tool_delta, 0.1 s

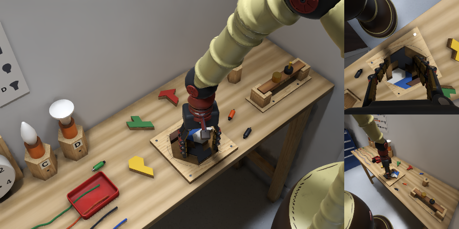R 56 1026 710, 1 100 0, -99 1 -15, 79. Camera 1060, -2 78 63, 100 2 0

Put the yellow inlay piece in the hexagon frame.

R500500500500500500502
